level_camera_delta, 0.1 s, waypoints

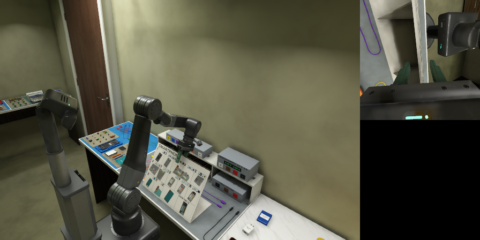R 10 778 1081, -34 87 -35, -61 -49 -63, 45. Base. Camera 1013, 0 43 90, 100 -1 0

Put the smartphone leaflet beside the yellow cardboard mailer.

R500500500500500500488 B500499500
